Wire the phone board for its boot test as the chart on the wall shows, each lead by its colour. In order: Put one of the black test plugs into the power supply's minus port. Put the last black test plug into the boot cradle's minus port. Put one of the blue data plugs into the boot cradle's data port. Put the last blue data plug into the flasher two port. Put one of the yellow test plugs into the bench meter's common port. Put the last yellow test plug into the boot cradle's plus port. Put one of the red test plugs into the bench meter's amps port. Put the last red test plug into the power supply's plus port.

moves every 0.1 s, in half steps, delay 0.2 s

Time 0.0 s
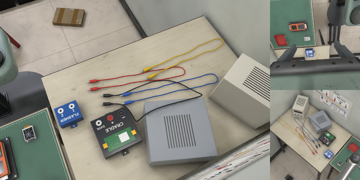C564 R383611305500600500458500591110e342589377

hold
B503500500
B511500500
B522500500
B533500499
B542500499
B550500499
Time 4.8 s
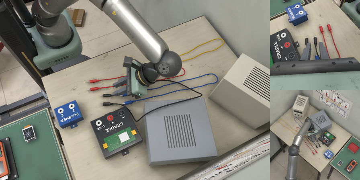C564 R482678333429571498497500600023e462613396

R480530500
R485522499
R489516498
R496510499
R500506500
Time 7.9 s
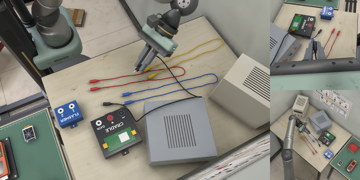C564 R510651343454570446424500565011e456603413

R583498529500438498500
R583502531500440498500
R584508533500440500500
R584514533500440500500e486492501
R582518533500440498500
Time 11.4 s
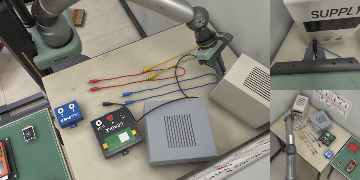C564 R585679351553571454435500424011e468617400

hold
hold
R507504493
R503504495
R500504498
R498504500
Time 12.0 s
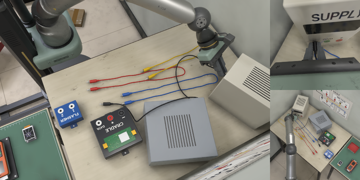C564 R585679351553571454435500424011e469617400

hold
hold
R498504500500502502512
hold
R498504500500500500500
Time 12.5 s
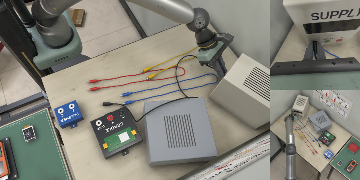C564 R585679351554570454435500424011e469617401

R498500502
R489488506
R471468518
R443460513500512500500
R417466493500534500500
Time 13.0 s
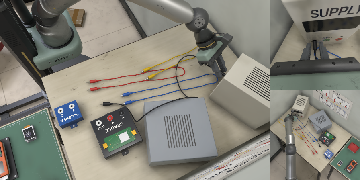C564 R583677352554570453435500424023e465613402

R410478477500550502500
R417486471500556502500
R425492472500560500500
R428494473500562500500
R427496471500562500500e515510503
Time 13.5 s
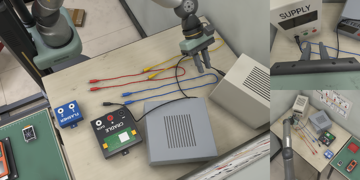C564 R562670348532570437411500454023e459605412

R427498471500562502500
R428498473500562502500
R428498477500562500500
R428496475500562500500
R430498475500560502500
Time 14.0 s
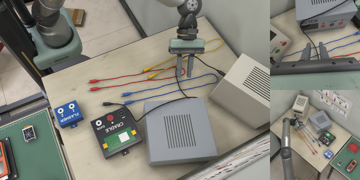C564 R542669341492571430401500511023e464608412

R428498477500560502500
R429500479500560500500
R431500481500560500500
R433498480500560502500
R433498480500560502500
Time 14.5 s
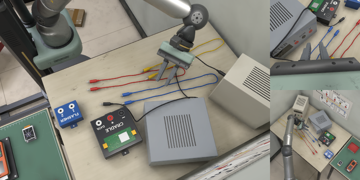C564 R522668335455571446423500564023e469615407

R433500482500560500500
R432500485500560500500
R431502483500560500500
R429506479500550500500
R426512475500536502500
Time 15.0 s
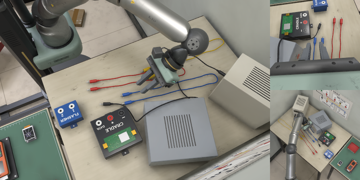C564 R503668330432571480471500596023e470622395

R437518481500522502500
R461528489
R481524496
R494512499500500500500
hold
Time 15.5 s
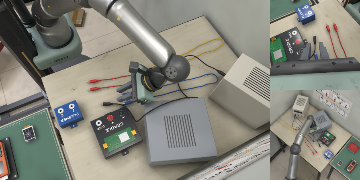C564 R487673325429570497495500600023e466620391

hold
R483514497
R469530496500500498500
R465538497500502498500
R469542498
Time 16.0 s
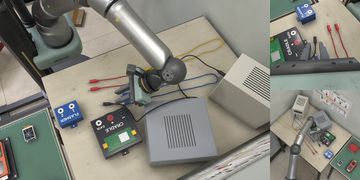C564 R484676325429570497495500600023e464618391

R475538499
R482530499
R487522498
R490516500
R496510501
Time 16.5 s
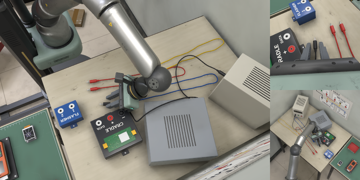C564 R477686324429571497496500600023e463617391

R500506500
hold
R500504500500500500477
hold
hold
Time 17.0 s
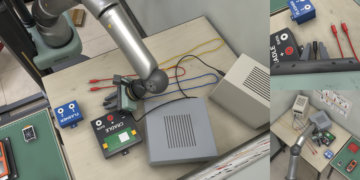C564 R476688325429571497496500600019e463617391

hold
R500498498
R503472493
R506444491
R513438485
R516448479
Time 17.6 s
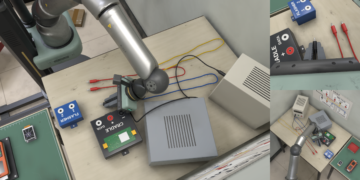C564 R477683324429571497496500600011e462616391

R511470486
hold
hold
hold
hold
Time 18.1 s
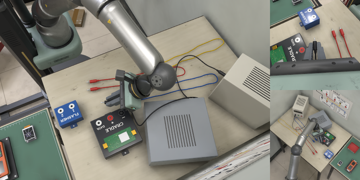C564 R480674321429571497496500600011e463617390

R504492499501500485500
R506484499504498469500
R508482498506496456500
R512486498506496446500
R513486495505496442500
R515484495505496440500
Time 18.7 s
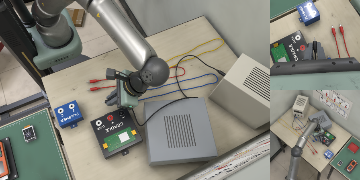C564 R481671320450586499494498600011e452609391

R517484493507496440500
R514482489507496442500
R516486487507496442500
R515488485507496440500
R515488481507496440500
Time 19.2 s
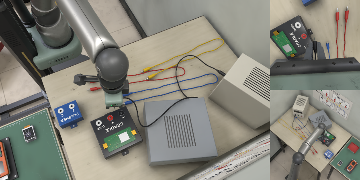C564 R485667318504600503489497599011e435599393

R515488481507496442500
R513490485507496442500
R512494490506496444500
R509508492504498458500
R506524497503498473500
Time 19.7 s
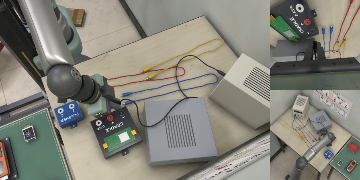C564 R489664314557582510484499599011e423598390

R504526499
R500520500501500496500
R500510502
hold
hold
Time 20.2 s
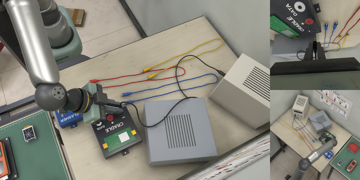C564 R491669313570570513482500598011e421599387

R500512502500500502500
R500522502
R500522502
R500516500
R500514500
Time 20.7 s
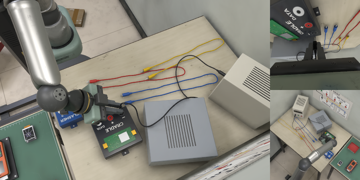C564 R491672313570571513482500598011e421599386

R500514500
R500514500
R500516500
R500518502500500502500e495502495
R500520502
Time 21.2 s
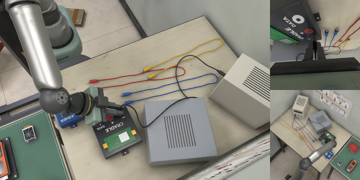C564 R491676313570570512482500598011e422600385

R502522502500500502500
R502526502
hold
hold
R502512502
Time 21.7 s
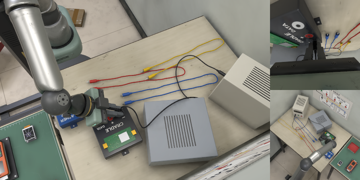C564 R491678313570570512483501598011e421600384

R502506502
R502502502
R502498502
hold
hold
R502498502500500500512
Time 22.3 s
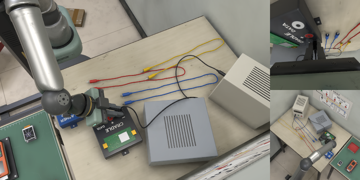C564 R491678313569571512483500598011e421600384

hold
hold
hold
R487488498
R467466496500500502500
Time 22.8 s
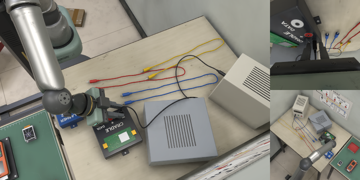C564 R491678314569571512483500598023e421600385

R461460508495498515500
R472472532487494537500
R490488545482492552506
R506500542480492557500
R517506537481492559500
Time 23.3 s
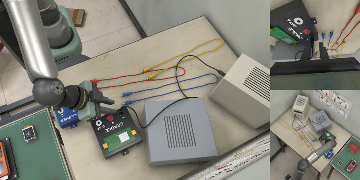C564 R484671318554583509480503598023e422595395

R523506534479490559500
R526506530479490559500
R527504525478492557500
R529502525478492557500
R531500523479492559500
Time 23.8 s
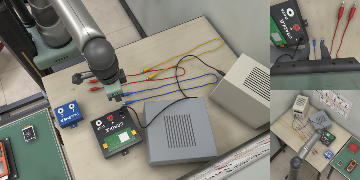C564 R489672327502600493468508595029e435596401

R532498520479492559500
R534496520478490557500
R536494516480490557500
R537494511480492557500
R541500502482494552500
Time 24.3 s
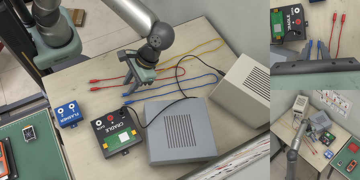C564 R498671333452583471456506590029e457607403

R545510491486494541500
R532524486491496528500
R506532487
R490526490
R491512496500500500500
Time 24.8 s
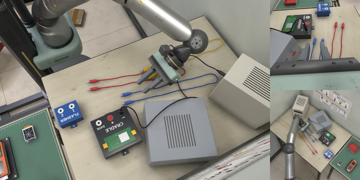C564 R508674333427554459451500587029e475623402

hold
hold
hold
R484512489
R468524480
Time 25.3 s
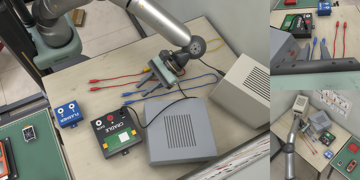C564 R507676332427554459451500587029e475623402

R463530477
R470532481500498498500
R475532485
R480528490
R486522492
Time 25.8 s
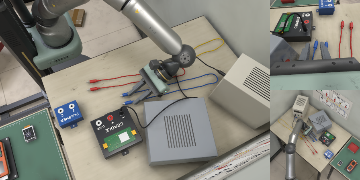C564 R498684326427555458450500587029e472620400

R491514494
R495508497
R498504500
R498504500500500500472
hold
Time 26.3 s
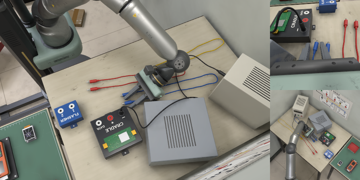C564 R496687325427555458450500587028e472620399

hold
hold
R500490498e493496493
R500462498
R500440500
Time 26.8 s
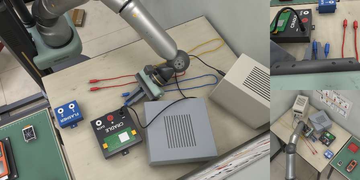C564 R496687325427554458450500587011e471620399

R500438500
R500456500
R500478500
hold
hold
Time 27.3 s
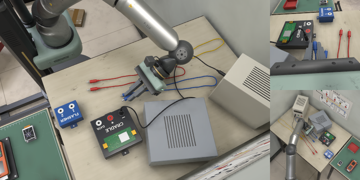C564 R496674325427555458450500587011e468617400

hold
R492478502504502491500
R483456505512502477500
R471454508519502462500
R467464506525502452500
R461472497529502448500
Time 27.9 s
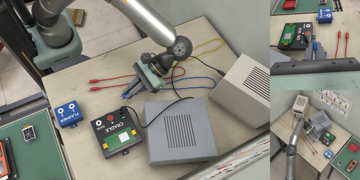C564 R493668326434565463451501587011e459609401

R459482489528502446500
R460490481528502446500
R461494475528502446500
R462500471528504446500
R463502468528504446500
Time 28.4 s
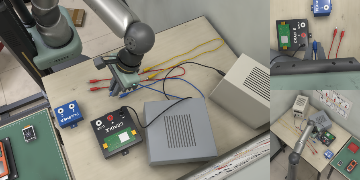C564 R482663323475596485454502589011e436597399

R469500463528502446500
R472498459528502446500
R479500455526504446500
R485504452525504448500
R490522457519502462500
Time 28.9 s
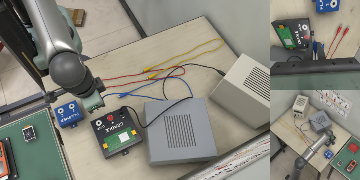C564 R473662313527596512457501590011e424599388

R494538467512500477500
R499534484
R499524494
hold
hold
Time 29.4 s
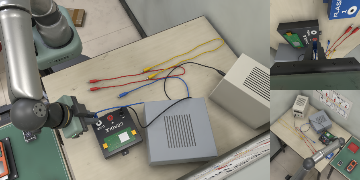C564 R471669304549584523458500591011e421605378

R500500502500500500500
hold
R500502500
R500510500
R502520500
R502522500
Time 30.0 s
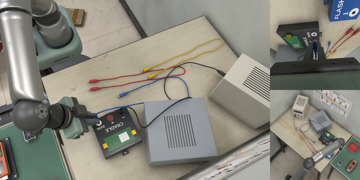C564 R471670304549584523458500591011e421605377

R500518500
R500514500
R500512500
R500512500
R500514500
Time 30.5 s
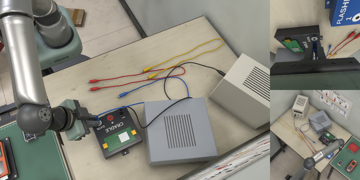C564 R471676304549584523458500591011e421605377

R500516500
R500518502
R502522502
R502526502
hold
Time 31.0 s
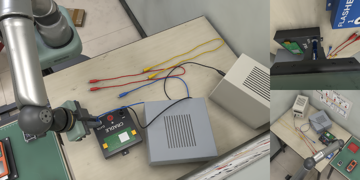C564 R471677304550584522458501591011e421606376

hold
R502512502
R502506502
R500502502
R500498500
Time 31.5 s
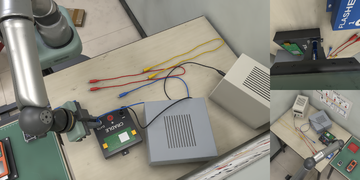C564 R471678304550584523458500591011e421606376

hold
hold
R500498500500500500512
hold
hold
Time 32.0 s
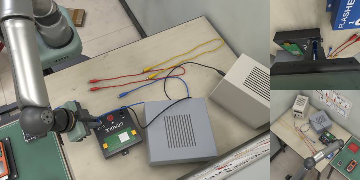C564 R471678304549584523458500591023e421606376

hold
R491486498
R478462492
R476442505496500509500
R486430531488498525500
R504432554481498538500
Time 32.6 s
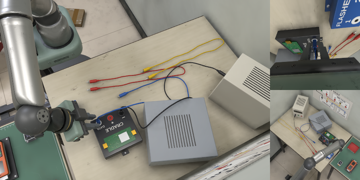C564 R468672303548585522458500591023e420604378

R522454563476498547500
R537474566475498552500
R547484566474498554500
R553490563474500554500
R556496558476500554500
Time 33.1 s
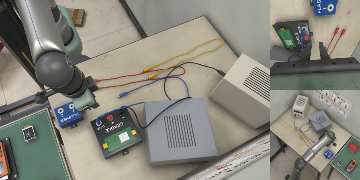C564 R473659319510599504456501590023e427595399

R558500556476498554500
R561504553476498554500
R564514547473498552500
R566528534475498552500e593546496
R557542524480498543500
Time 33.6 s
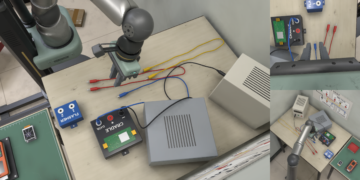C564 R489659335461590480455500589023e446600405

R544558508487500529500
R525556501493500516500
R505548495
R493528497
R495512497
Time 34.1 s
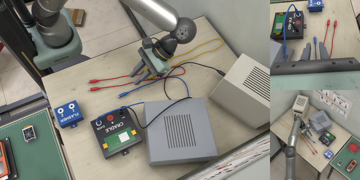C564 R501671339437571468454500589023e462610403

hold
hold
R484516493
R471532485
R468538482
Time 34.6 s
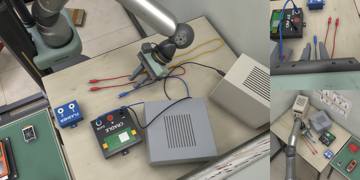C564 R500674338437571468454500589023e462610402

R473540485
R477538488
R482532491
R486524492
R491516496
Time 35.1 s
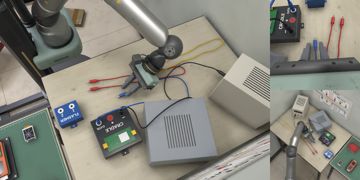C564 R493685334437571468454500589023e460609401

R496510499
hold
R500506500
R500506500500500500477
hold
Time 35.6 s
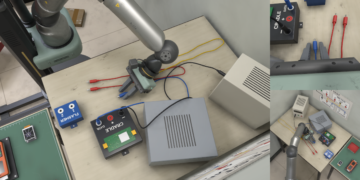C564 R491688333437571468454500589023e460610400

hold
hold
R500500498
R495474497
R489446494
R480436494
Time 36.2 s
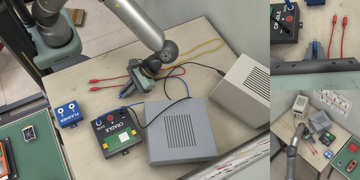C564 R491686333437571468454500589011e459609401

R476446490
R482468493
R493492497
hold
hold
